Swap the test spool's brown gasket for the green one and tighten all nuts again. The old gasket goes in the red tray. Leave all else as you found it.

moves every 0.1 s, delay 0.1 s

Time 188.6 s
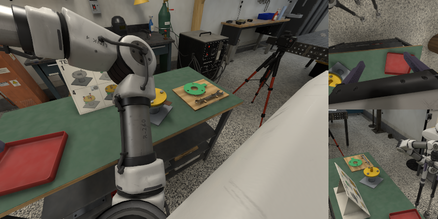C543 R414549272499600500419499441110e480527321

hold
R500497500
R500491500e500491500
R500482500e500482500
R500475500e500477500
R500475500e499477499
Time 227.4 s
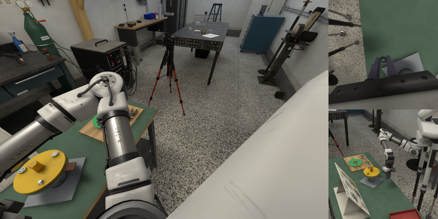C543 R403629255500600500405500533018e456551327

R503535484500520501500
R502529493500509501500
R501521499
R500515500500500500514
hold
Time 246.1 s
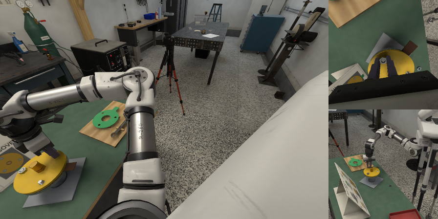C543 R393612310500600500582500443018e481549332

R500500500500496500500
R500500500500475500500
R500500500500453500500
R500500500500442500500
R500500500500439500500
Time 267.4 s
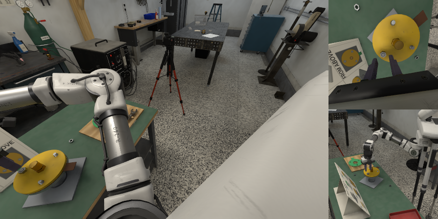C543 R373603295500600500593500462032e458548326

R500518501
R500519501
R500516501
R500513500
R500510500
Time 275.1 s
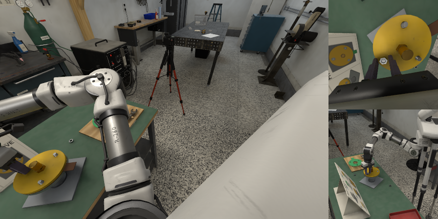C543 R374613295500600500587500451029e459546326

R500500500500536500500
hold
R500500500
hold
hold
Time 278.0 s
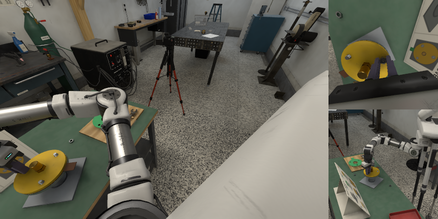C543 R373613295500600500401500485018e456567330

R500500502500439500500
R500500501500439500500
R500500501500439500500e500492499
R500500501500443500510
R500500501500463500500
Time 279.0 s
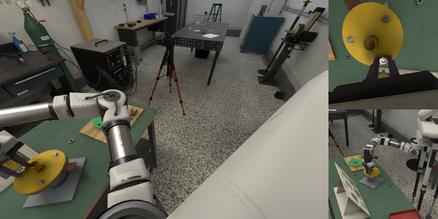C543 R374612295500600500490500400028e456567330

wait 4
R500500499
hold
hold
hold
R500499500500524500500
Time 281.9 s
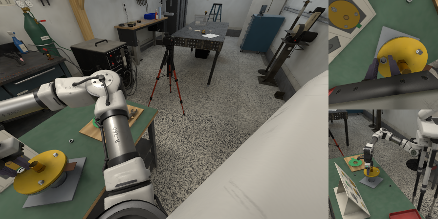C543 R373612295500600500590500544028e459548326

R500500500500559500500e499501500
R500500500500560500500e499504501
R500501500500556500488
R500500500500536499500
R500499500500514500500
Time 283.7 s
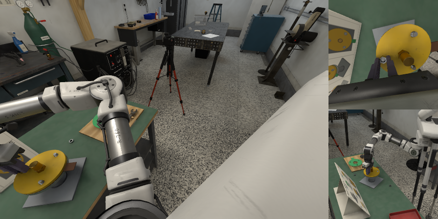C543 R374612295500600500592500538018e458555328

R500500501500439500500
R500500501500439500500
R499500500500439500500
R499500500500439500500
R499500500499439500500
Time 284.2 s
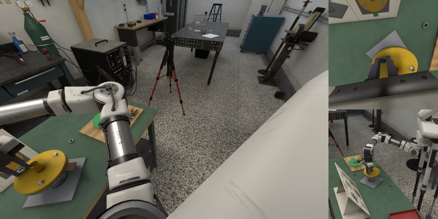C543 R374612295500600500507500600018e457560329

R499500500499439500500
R499500500500439500500
R499500500500439501500
R499500500499439500500
R499500499499438500500e498512501
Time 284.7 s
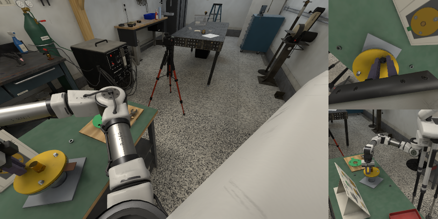C543 R373612295500600500409500541018e456565330

R500500499499438500500
R500500499499439500500
R500500499500439500500
R500500499499439500500e502494500
R500500499499439500500
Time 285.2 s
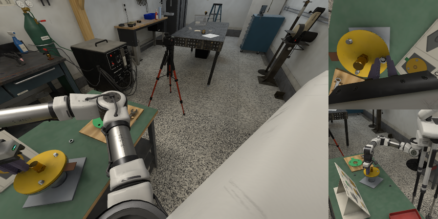C543 R373612295500600500417500445018e456567330

R501500499499439500500
R501500499500439500500
R501500500500443500510
R501500500500463500500
hold
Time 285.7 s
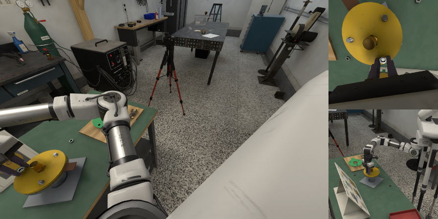C543 R373612295499600500501500400018e456569330

hold
R501500500500500499500
hold
hold
hold
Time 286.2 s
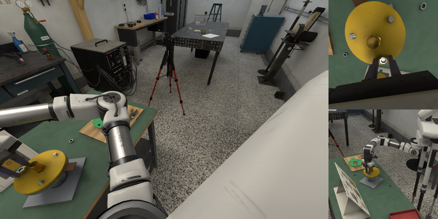C543 R373612295500600500501500400028e455569330

R500500500500525500500
R500501500500549500500
R500501500500559500500
R500500500500559500500
R500499500500560500500
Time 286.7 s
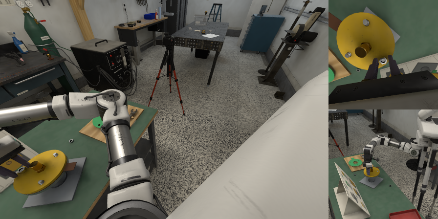C543 R373612295500600500431500428028e456566330

R500500500500560500500
R500500500500560500500
R500500500501560500500
R500500500501560500500
R500500500500560500500
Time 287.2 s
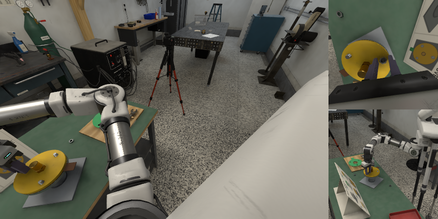C543 R373612295500600500408500538028e457560329

R500500500500560500500
R500500500500560500500e502492499
R500500500500560500500
R500500500500560500500
R500500500501560500500
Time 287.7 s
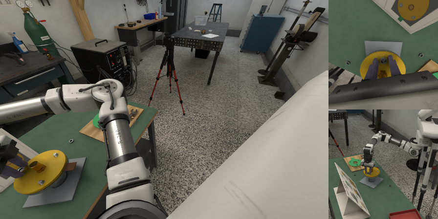C543 R373612295500600500481500598028e458555328

R500500500501559500500
R500500500500559500500
R500500500500560500500
R500499500500560500500
R500500499500560500500e500500500
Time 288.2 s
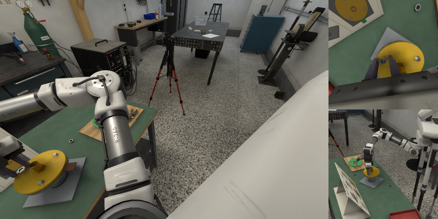C543 R373612295500600500578500563028e458547326

R500500500500560500500e500506502
R500501500500560500500e499502500
R500500500500560499500e499502500
R500499500500556500488
R500500500500535500500
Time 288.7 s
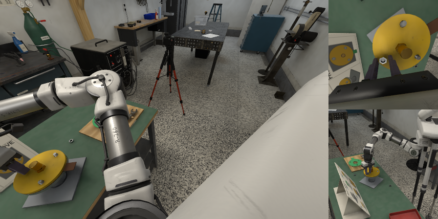C543 R373612295500600500592500461028e459548327

R500500500500513500500
R500500499500502500500
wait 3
R500500500500500500497
hold
hold
R500500500500475500500
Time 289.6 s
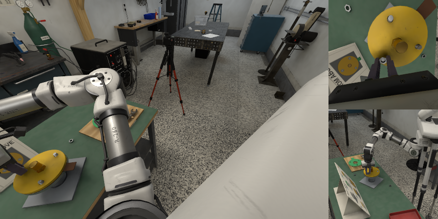C543 R373612295499600500587500451018e459547326

R500500500500451500500e498515505
R500500500500440500500
R500500500500439500500
R500500500500439500500
R500500500500439500500
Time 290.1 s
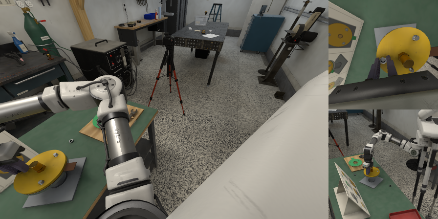C543 R373612295500600500588500547018e458555328

R500500500500439500500
R500500500499439500500
R500500500499439500500
R500500500500439500500
R500500500500439500500
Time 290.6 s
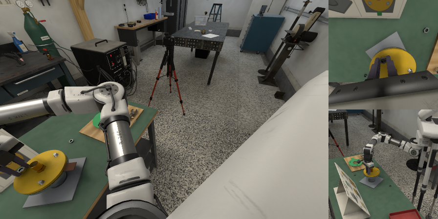C543 R374612295500600501486499599018e457560329

R500500500499438500500
R500500500499438500500
R500500500499439500500e498511501
R500500500499439500500
R500500500499439500500
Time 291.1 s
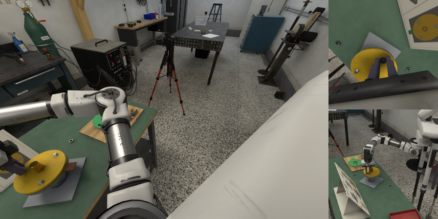C543 R374612295500600500405500530018e456565330

R500500499500439500500
R500500499500439500500
R500500499499439500500e499503500
R500500499499439500500e502494500
R500500500499439500500
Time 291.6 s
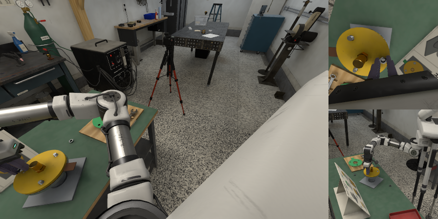C543 R373612295500600500423500436018e456566330

R501500500500439500500
R501500500500439500500
R501500500500443500510
R501500500500463500500
hold
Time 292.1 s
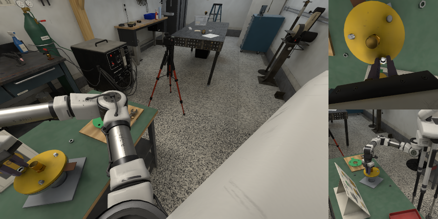C543 R373612295499600500510500400018e456568330

R501500500500498499500
hold
hold
hold
hold
hold
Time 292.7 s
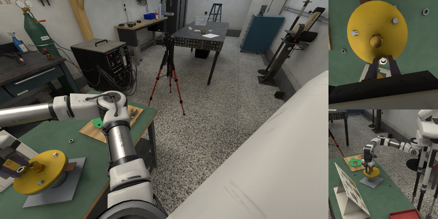C543 R374612295500600500511500401028e456568330

hold
R500500500500524500500
R500499500500548500500
R500499500500559500500
R500500500500560500500
R500500500500560500500
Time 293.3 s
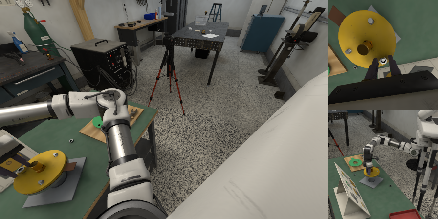C543 R374612295500600500439500421028e456565330

R500500500500560500500
R500500500501560500500e500494499
R500500500501560500500
R500500500500560500500
R500500500500560500500
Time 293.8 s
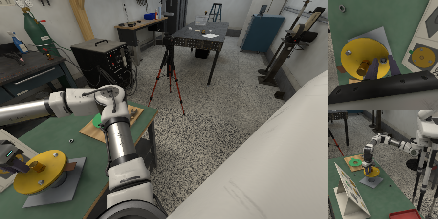C543 R374612295500600500404500528028e457561329

R500500500500560500500
R500500500500560500500
R500500500500560500500
R500500500500560500500
R500499500500560500500
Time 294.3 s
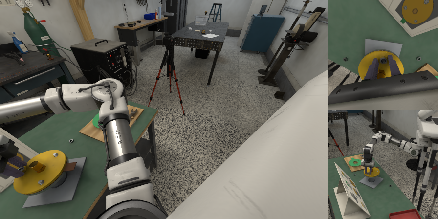C543 R374612295500600500471500596028e458555328

R500500500501559500500
R500500500501559500500
R500500499500560500500
R500499500500560500500e501491497
R500500500500560500500e499504501
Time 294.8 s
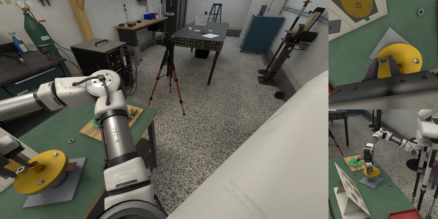C543 R374612295500600500571500570028e459548326

R499500500500560500500
R500500500500560500500e500497499
R500500500500560500500e499502500
R500500500500556500485
R500500501500536499500
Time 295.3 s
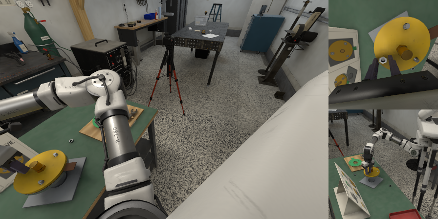C543 R373611295499600500596500471028e459548326

hold
R500500499500502500500
hold
hold
R500500499500476500493
R500500499500453500504
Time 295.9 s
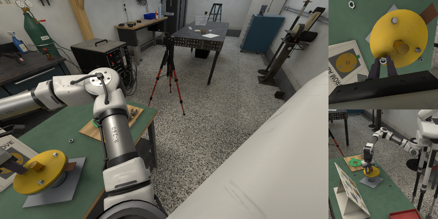C543 R373611295500600500593500463018e458548326

R500500499499443500500e498518506
R500500499499442500500
R500500499500442500500
R500500499500442500500
R500500499499442500500
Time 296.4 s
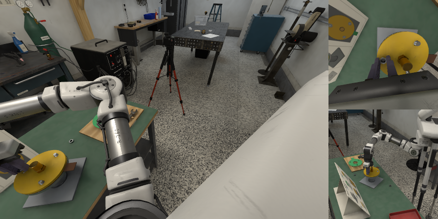C543 R373612295500600501580500560018e458555328

R500500500499442500500
R500500500499442500500
R500500500499443500500
R500500500499443500500
R500500500499443500500
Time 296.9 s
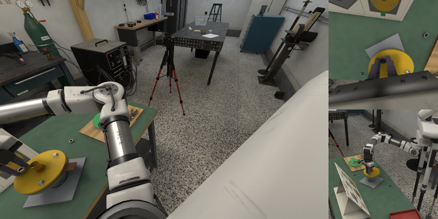C543 R373612295500600500488500599018e457561329

R500500500499443500500
R500500500500443500500
R500500500500442500500
R500500500499442500500
R500500500499443500500e499511501
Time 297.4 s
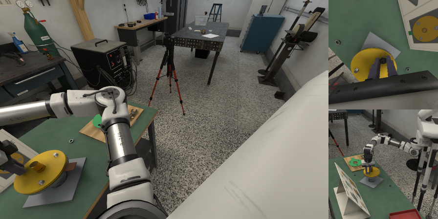C543 R373612295500600500404500530018e456565330

R500500500500443500500
R500500500500443500500
R500500500499442500500e502494500
R500500500499442500500
R500500500500447500500
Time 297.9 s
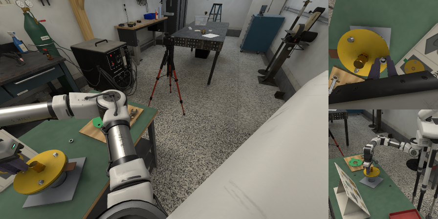C543 R373611295500600500420500440018e456566330

R500499500500466500500
R500498500
R500498500500498500500
hold
hold
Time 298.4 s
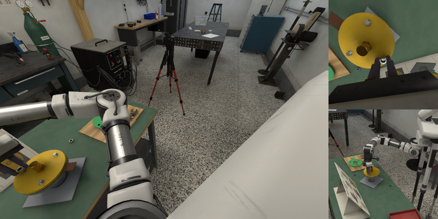C543 R373611295500600500450500413018e456566330

R500490500
R501479498500502500500e501484498
R504474489500511500500e502469495
R508476478500522500500e503464493
R513490465500534500500
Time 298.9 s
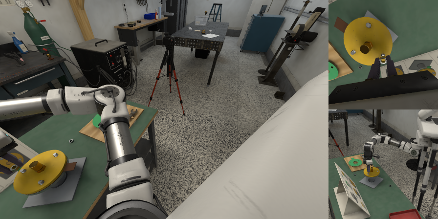C543 R375603292500600500441500419018e457556328

R516507457500543500500
R517518454500547500500e493497496
R516522454500547500500e490500496
R515529457499543500500
R513536463499539500500
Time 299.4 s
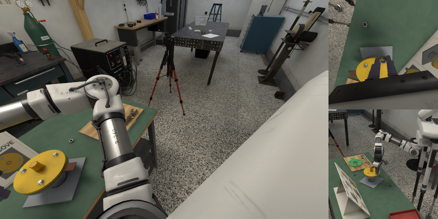C543 R384610267500600501400500491018e453552325

R512540466500535500500
R511542468500533500500
R510541472500529500500
R508540477499524500500
R505534486499515500500
